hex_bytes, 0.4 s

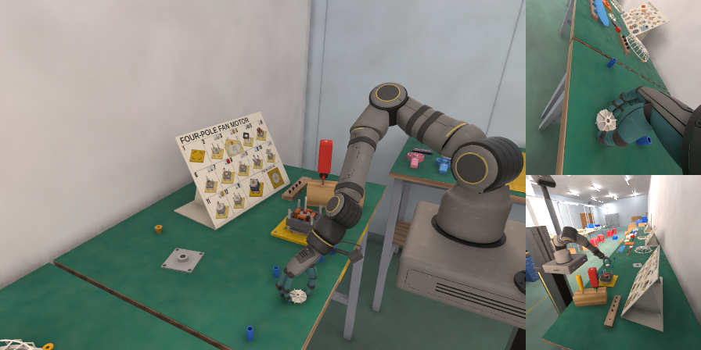R 86 565 623, 0 100 -1, -94 0 -34, 37, tips 13 14 104, 20 63 105, 5 64 105. Base. Camera 577, 0 40 92, 100 -1 0

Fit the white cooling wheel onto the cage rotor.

7E77F477380480081CC147FB8138018007E68008017E87FF800800800
